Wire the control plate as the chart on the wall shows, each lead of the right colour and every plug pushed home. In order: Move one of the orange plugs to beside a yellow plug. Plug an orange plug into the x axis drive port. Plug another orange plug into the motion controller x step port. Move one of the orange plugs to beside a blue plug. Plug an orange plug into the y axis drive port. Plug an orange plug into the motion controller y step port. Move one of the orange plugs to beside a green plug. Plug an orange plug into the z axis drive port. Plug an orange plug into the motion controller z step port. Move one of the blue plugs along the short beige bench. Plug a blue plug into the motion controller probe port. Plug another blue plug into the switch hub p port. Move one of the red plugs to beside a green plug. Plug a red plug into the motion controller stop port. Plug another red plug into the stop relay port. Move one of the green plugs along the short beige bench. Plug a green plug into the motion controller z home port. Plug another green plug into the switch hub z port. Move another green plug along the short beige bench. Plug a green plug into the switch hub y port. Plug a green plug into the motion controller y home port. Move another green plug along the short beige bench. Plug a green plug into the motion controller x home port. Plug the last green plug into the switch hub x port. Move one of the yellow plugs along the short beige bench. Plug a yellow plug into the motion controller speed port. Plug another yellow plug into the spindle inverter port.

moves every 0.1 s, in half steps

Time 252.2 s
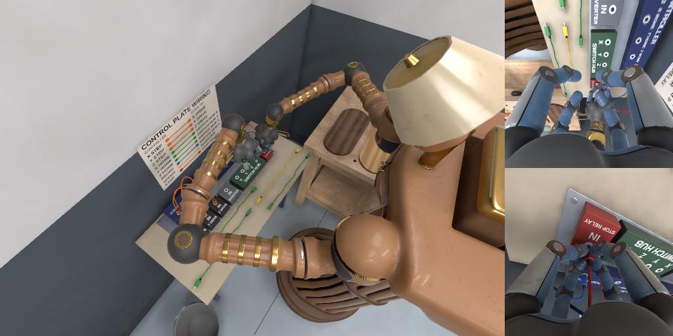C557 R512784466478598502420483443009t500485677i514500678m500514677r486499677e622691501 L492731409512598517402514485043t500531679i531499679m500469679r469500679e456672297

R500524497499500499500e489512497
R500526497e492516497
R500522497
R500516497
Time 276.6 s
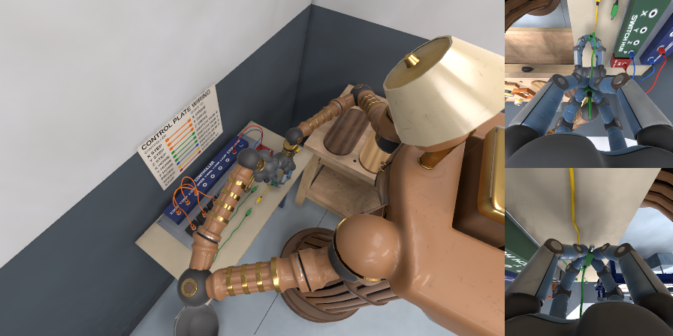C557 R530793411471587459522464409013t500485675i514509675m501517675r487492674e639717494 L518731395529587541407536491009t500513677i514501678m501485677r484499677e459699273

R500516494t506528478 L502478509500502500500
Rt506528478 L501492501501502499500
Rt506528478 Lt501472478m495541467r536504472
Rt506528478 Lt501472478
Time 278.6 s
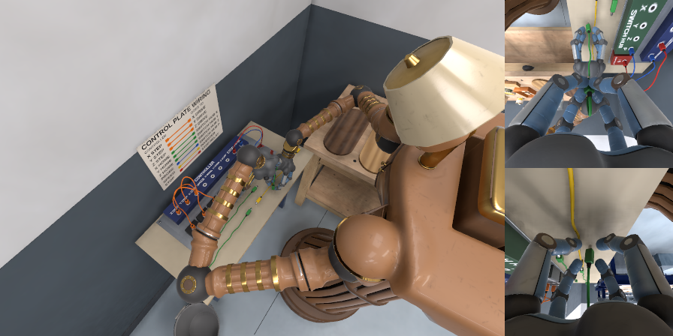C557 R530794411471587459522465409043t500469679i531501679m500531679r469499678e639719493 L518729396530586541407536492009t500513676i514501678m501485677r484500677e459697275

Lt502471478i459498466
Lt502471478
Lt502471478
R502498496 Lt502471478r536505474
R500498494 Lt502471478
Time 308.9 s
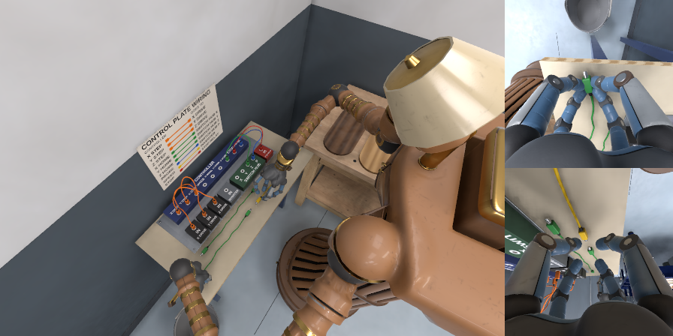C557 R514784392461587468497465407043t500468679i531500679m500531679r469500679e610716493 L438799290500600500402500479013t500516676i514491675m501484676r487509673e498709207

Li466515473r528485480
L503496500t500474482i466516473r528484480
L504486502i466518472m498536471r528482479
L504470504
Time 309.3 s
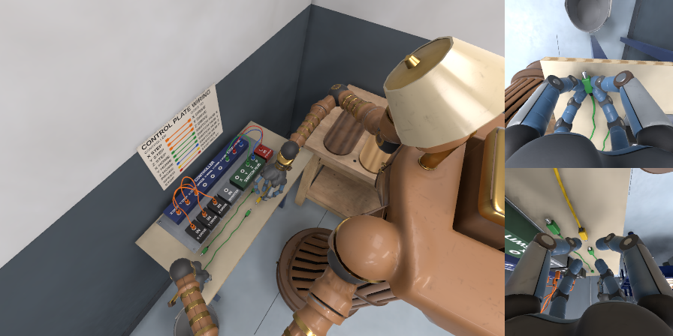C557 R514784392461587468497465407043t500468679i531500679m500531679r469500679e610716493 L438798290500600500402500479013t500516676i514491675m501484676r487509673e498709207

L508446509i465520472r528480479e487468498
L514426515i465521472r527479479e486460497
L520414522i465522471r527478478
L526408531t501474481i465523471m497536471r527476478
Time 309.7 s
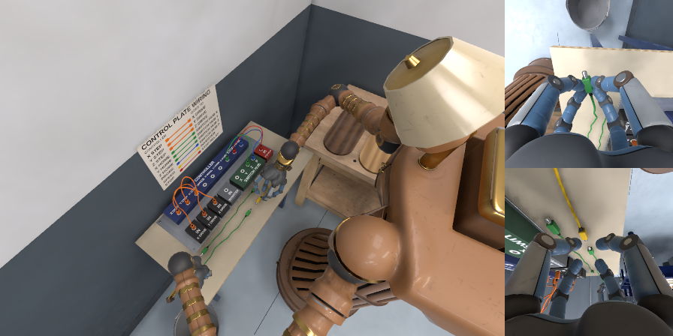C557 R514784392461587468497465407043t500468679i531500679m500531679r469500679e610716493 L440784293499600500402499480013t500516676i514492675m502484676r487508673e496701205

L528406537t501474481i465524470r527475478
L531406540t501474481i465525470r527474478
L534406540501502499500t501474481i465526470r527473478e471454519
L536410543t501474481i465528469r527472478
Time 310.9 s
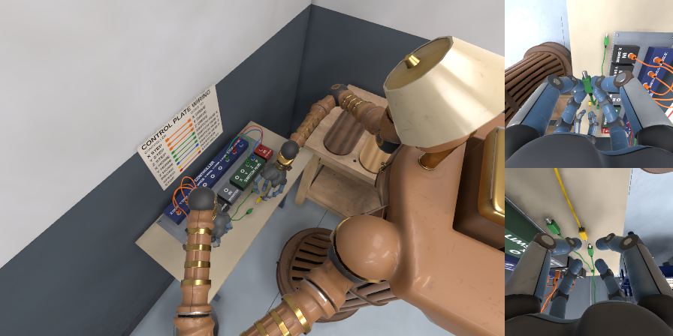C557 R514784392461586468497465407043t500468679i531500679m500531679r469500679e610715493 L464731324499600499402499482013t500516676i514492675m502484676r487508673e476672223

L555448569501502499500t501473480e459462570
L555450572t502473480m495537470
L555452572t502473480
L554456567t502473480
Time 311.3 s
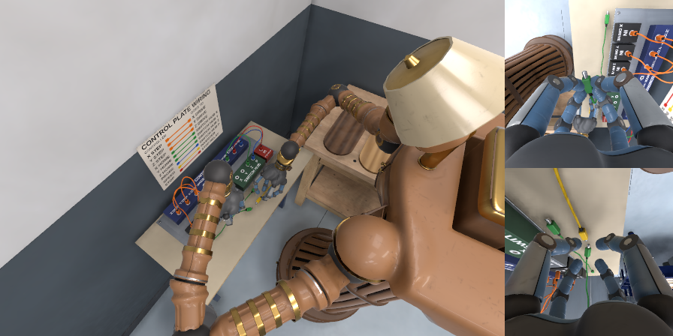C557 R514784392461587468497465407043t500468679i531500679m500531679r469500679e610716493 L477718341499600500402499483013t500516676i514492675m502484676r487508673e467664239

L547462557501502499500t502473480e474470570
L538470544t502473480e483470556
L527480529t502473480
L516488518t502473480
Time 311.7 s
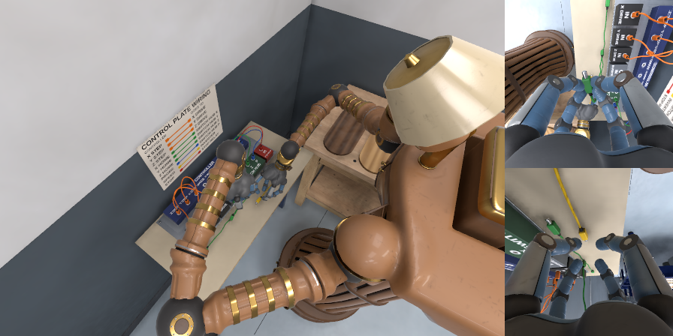C557 R514784392461586468497465407043t500468679i531500679m500531679r469500679e610716493 L485712351499600500401499484013t500516676i514492675m502484676r487508673e463657251

L507494507t502473480
Lt502473480
Lt502473480
Lt502473480
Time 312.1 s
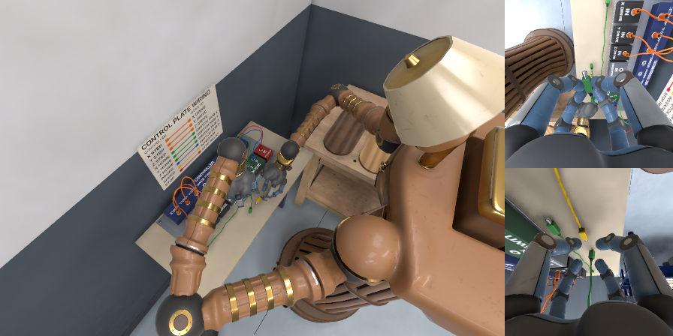C557 R514784392461586468497465407043t500468679i531500679m500531679r469500679e610716493 L486711353499600500401500484013t500516676i514492675m502484676r487508673e463657252

Lt502473480
Lt502473480m495537469
Lt502473480
Lt502473480
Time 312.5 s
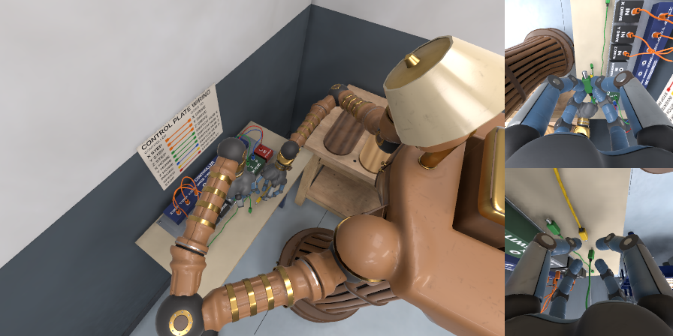C557 R514784392461586468497465407043t500468679i531500679m500531679r469500679e610716493 L486711353500600500401500484013t500516676i514492675m502484676r487508673e463657252

Lt503473479
Lt503473479m494538469
Lt503473480
Lt503473480
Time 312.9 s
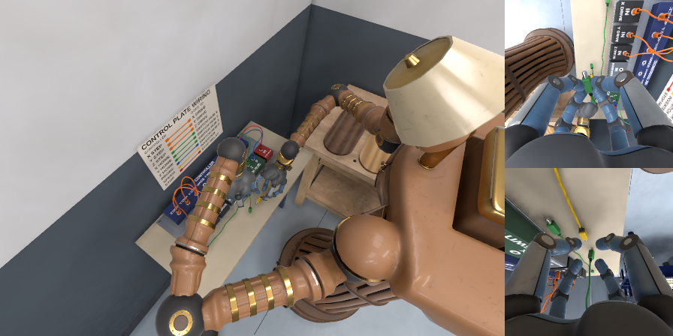C557 R514784392461586468497465407043t500468679i531500679m500531679r469500679e610716493 L486711353500600500401500484013t500516676i514492675m502484676r487508673e463657252

Lt503473480
Lt503473480
R495502491497498500500 Lt503472480
R482510481494498500500 Lt503472480
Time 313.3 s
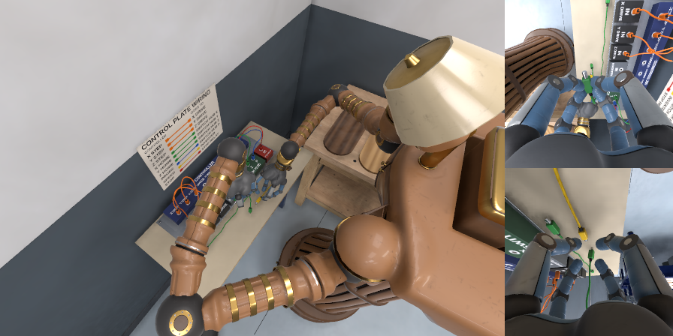C557 R514784391461586467498464407043t500468679i531500679m500531679r469500679e609716493 L486711353500600500401500484013t500516676i514492675m502484676r487508673e463657252

R470516470491498502500 Lt503472479
R464520460488496505500 L501500499t503472479
R461522457488494505500 Lt503472479m494538468
R462522462490496504500 Lt503472479
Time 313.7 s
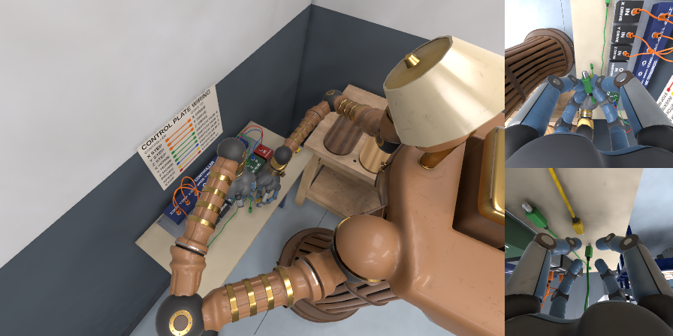C557 R507788384461583461501458409043t500468679i531500679m500531679r469500679e603722488 L486711352500600500401500484013t500516676i514492675m502484676r487508673e463657252

R465522464493498501500 Lt503472479
R469522469496498501500 Lt503472479
R474520475 Lt503472479
R482514484 Lt503472479
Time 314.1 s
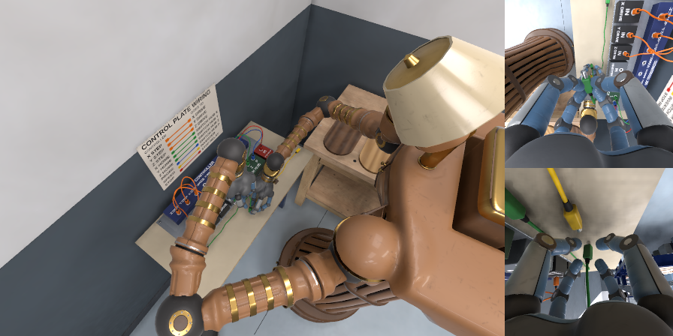C557 R498794376461581456503453412043t500468679i531500679m500531679r469500679e596727484 L486711352500600500401500484013t500516676i514492675m502484676r487508673e463657252

R492506491 Lt503472479
Lt504472479
Lt504472479
Lt504472479m493538468
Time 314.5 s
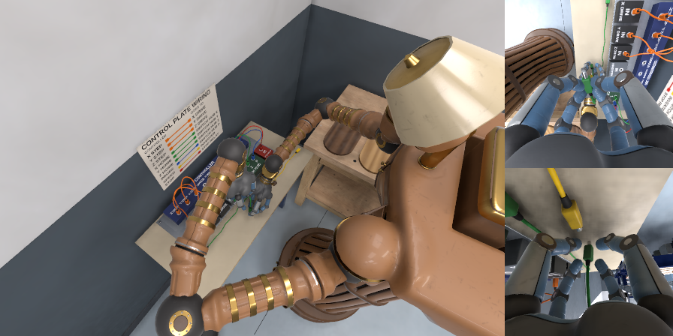C557 R497795375461581456503453412043t500468679i531500679m500531679r469500679e594728483 L486711352500600500401500484013t500516676i514492675m502484676r487508673e463657252

Lt504472479
Rt500505500i495500500m500495500r505500500 Lt504472479
Lt504472478
Rt500505500i495500500m500494500r505500500 Lt504472478
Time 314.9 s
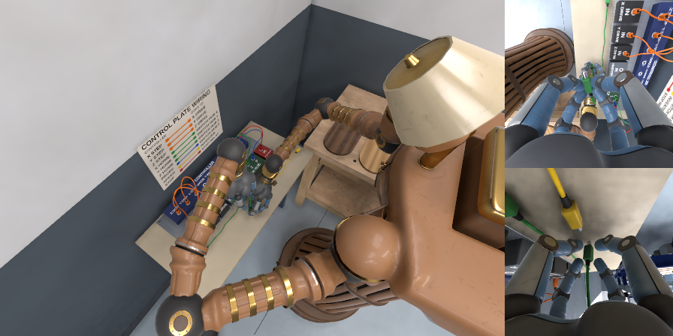C557 R497795375461581456503453412035t500473679i527500679m500527679r472500679e595728483 L486711352500600500401500484013t500516676i514492675m501484676r487508673e463657252

Rt500505500i494500500m500494500r505500500 Lt504472478m493539467
Rt500505500i495500500m500494500r505500500 Lt504472479
Rt500505500i494500500m500494500r505500500 Lt504472479i465528469r527471478
Rt500505500i494500500m500494500r506500500 Lt504472479
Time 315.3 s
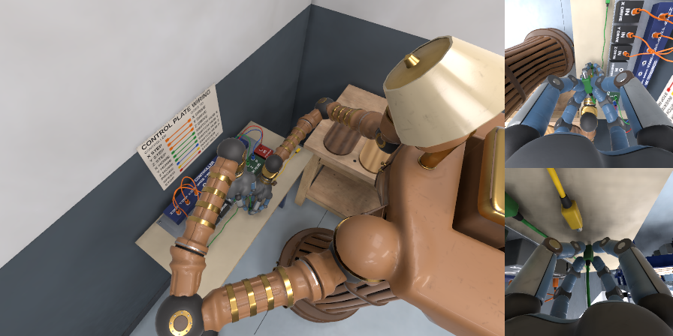C557 R497795375461581456503453412023t500479679i521500679m500521679r478500679e595728483 L486711352500600500401500484013t500516676i514492675m501484676r487508673e463657252

Rt500505500i494500500m500494500r506500500 Lt504472478
Rt500505500i494500500m500494500r506500500 Lt504472478
Rt500506499i494500499m500493499r506500499 Lt504472478
Rt500502499i497500498m500496498r503500498 Lt504472479
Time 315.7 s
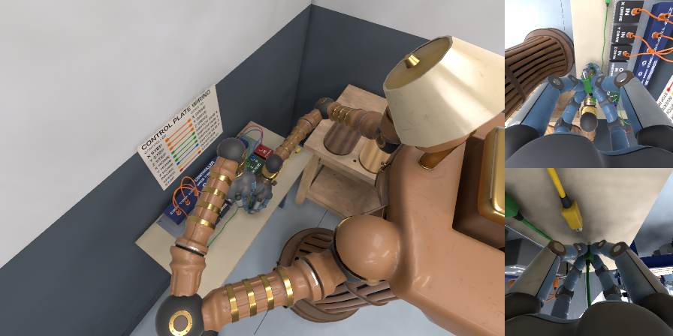C557 R497795375461581456503453412014t500483680i517500680m500516681r482500680e595728483 L486711352500600500401500484013t500516676i514492675m501484676r487508673e463657252

Rt500512492i481500487m500480487r519500488 Lt504472479
Rt500523484i465500474m500465473r534500475 Lt504472479r526471479
Rt500531477i457500464m500457463r542500465 Lt504472479m492539467
Rt500530478i458501465m499459465r541500467 Lt504472479
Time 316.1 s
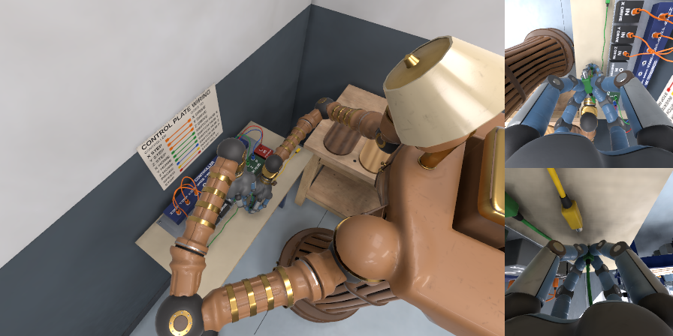C557 R497795375461581456503453412009t500485678i515499678m501513678r486500677e595728483 L486711352500600500401500484013t500516676i514492675m501484676r487508673e463657252

Rm499459467r539500469 Lt504472479
Rt500529479 Lt504472479i465528470
R503492500m498459466 L501508499501500499500t504472479
R504482502 L499524496504500496500t504472479
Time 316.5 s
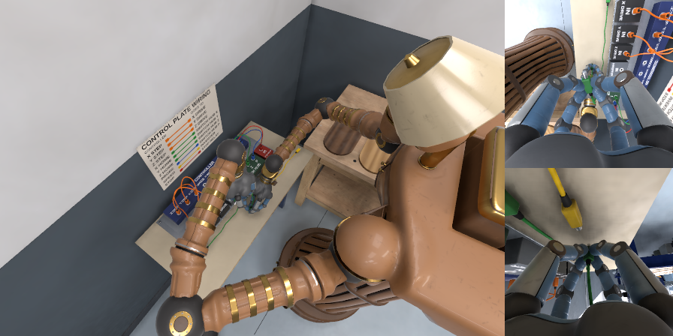C557 R497794375461581456503453412009t500485678i515499678m501513678r486500677e595728483 L486713352501600501401501484013t500516676i514492675m501484676r487508673e463658252

R505464506 L493548490512500492500t505472479
R507444507e500486506 L489576485516500488500t505472478m492539466e515592443
R507428505503496500500e486452521 L485594484520500487500t505472478e526608433
R506420503503492500500e471430524 L486602485520500487500t505472478e537616434
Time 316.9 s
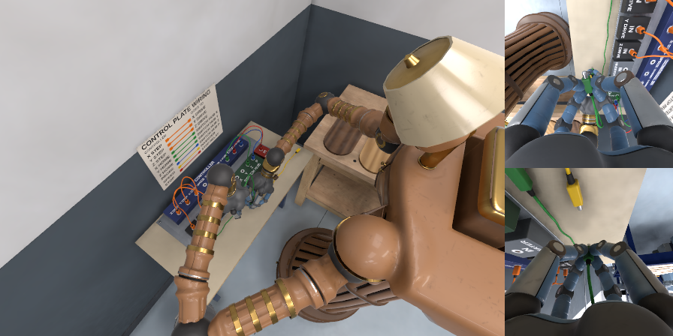C557 R498781377461581456505455411009t500485678i515500678m501513678r486500677e594722486 L483731350510599514402512485013t500516676i514492675m501484675r487508673e466676240

R503418500504490499500 L489602488520500487500t505471478e541614441
R499418496506490497500 L489602491520500487500t505471478e548610448
R496416493506490497500 L490602493519500488500t505471478
R495416488504490499500 L493604495517500489500t505471478
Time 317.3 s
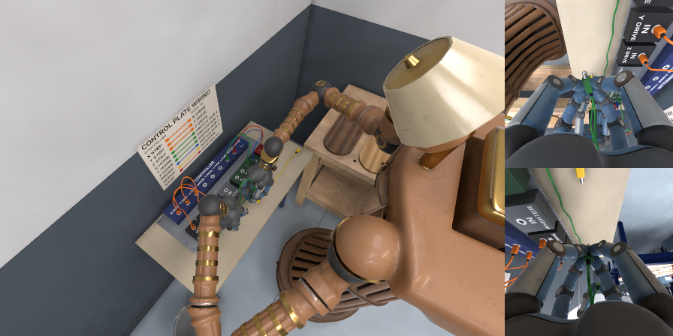C557 R497765376465583457510458410009t500485678i515500678m501513678r486500677e586707489 L480751349520594526404524487013t500516676i514492675m501484675r487508673e476701228

R492416486506490500500 L496604498516500491500t505471478
R491416484506492500500 L497604503514498492500t505471478e550582481
R489418483504492499500 L500602506513498493500t505471478e544570489
R489420483503492500500r538499470 L502600509510500493500t505471478r526471480e538566500
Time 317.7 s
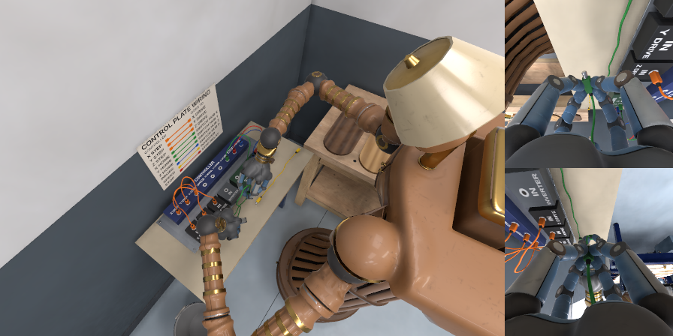C557 R495744372468585459516462409009t500485678i515500678m501513678r486500677e577693488 L480778350528588538406534491013t500516676i514492675m501484675r487508673e488720223

R488422481503492500500 L505592512507500496500t505471478e531558507
R488426481503492500500 L507576510504498499500t505471478e522544509
R491438484503494500500 L507556507t505471478
R496458490503496500500 L507534505t505471478m491539466
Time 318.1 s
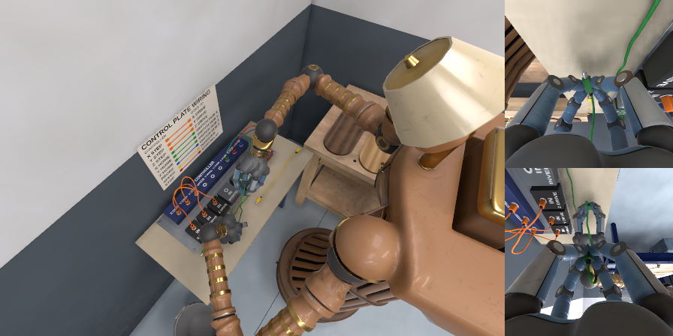C557 R492730368470587460521464409009t500485678i514500678m501513678r486500677e569682485 L480793352530586540407536492013t500516676i514492675m501484675r487508673e493730225

R499478493e489484494 L506516503t505471478r525471480
R501490499t501530478m497460467r538498470e499492501 Lt505471478
Lt505471478e496500504
Lt505471478
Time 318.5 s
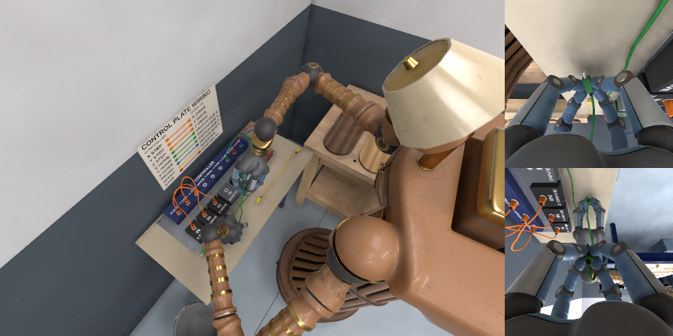C557 R491728368471587460521465409009t500485678i514500678m500513678r485500677e567679484 L481794352529587540407535491013t500516676i514492675m501484675r487508673e494732225

Lt505471478
Lt505471478
R503498500t500529479m500459465r540500467 Lt505471478
Lt503485490i479515486m496522485r515486491
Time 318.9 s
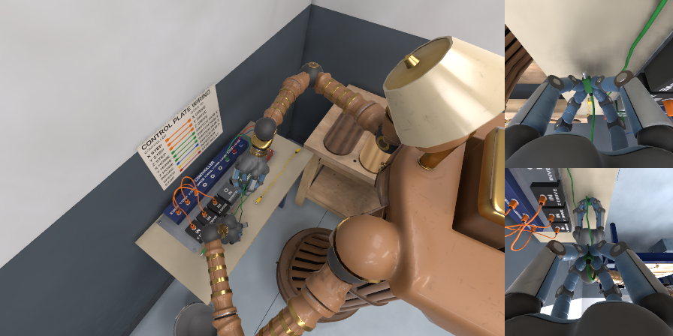C557 R491728368471587459521465409009t500485678i515500678m501513678r486500677e567679484 L481794352529587540407535491013t500516676i514492675m501484675r487508673e494731225

Lt500500501i499500500m500501500r501500500
Lt500501500i501500500m500499500r499500500
Lt500501500i501500500m500499500r498499500
Lt500501499i501501499m499499499r498499500
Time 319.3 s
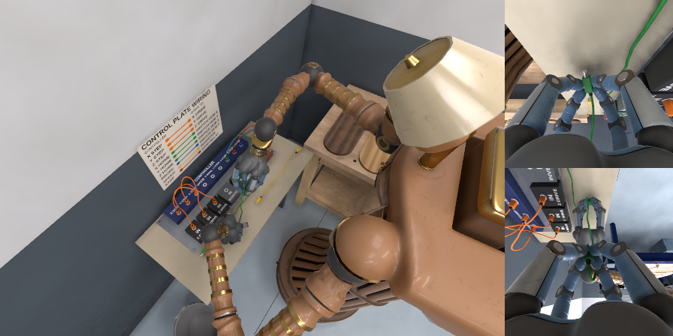C557 R491728368471587459521465409009t500485678i515500678m501513678r486500677e567679484 L481794352529587540407535491018t500519677i517491676m502481677r485510674e494731225

Lt500502499i501501499m499499499r497499500
Lt500509500i511504500m499491500r488496502
Lt500512501i515505502m499487502r484495504
Lt500510502i513507503r486492505
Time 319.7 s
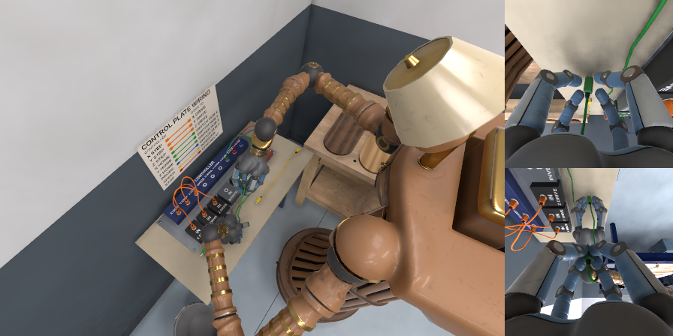C557 R491728368471587459521465409009t500485678i515500678m501513678r486500677e567679484 L481794352529587540407535491033t500527677i525494676m501474676r475506675e494731225

Lt500504502i506505502m499494502r494494503
Li502504501
Li500502501
hold
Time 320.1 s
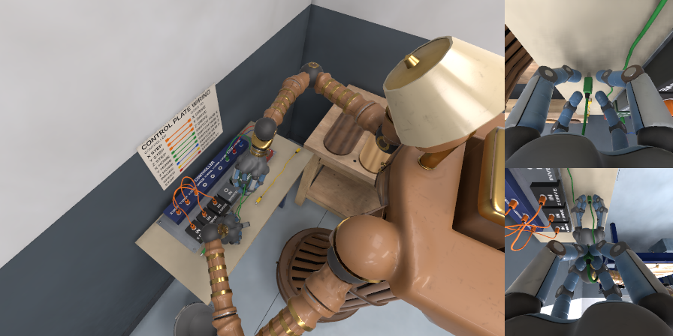C557 R491728368471587459521465409009t500485678i515500678m501513678r486500677e567679484 L481794352529587540407535491044t500531679i531500679m500468678r469500678e494731225

hold
hold
L503500503500510503500
L503500503498520504500
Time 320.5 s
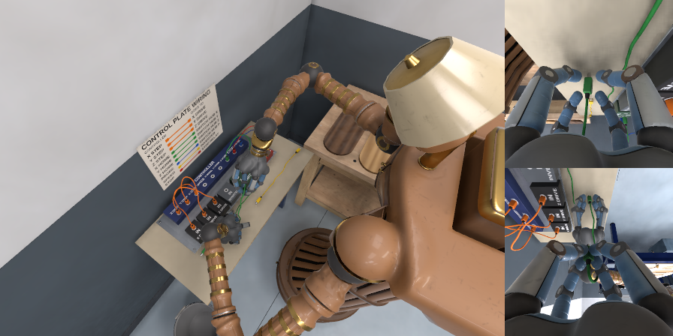C557 R492728368471587459521465409009t500485678i515500678m501513678r486500677e567679484 L481795352530587539406534496044t500531679i531500679m500468678r469500678e493731226

L503498503498528504500
L504498504497532506500
L507498505498534507500
L506498503498532507500
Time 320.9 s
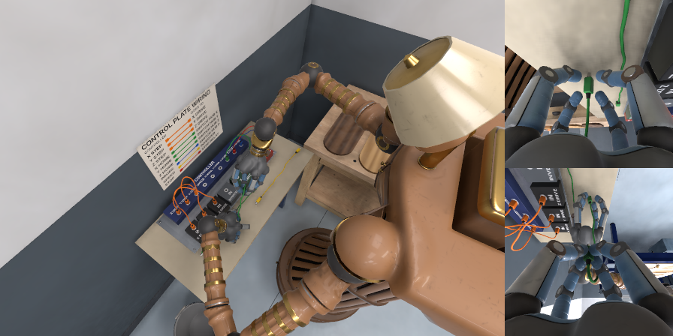C557 R491728368471587459521465409009t500485678i515500678m501513678r486500677e567679484 L481795353535589529407530519044t500531679i531500679m500468678r469500678e486727231

L504498502500524506500
L503498503500516503500
L503498500500508503500
L503498500
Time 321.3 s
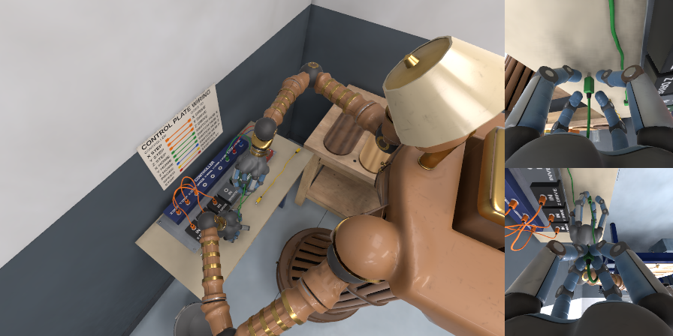C557 R491728368471587459521465409009t500485678i515500678m501513678r486500677e567678484 L481795353535590526408528529044t500531679i531500679m500468678r469500678e483725234

L503498500500500500500
hold
Lt500497500i497500500m500502501r502500501
Lt500495500i495500500m500504501r504500501
Lt500495500i495500500m500504500r505500500
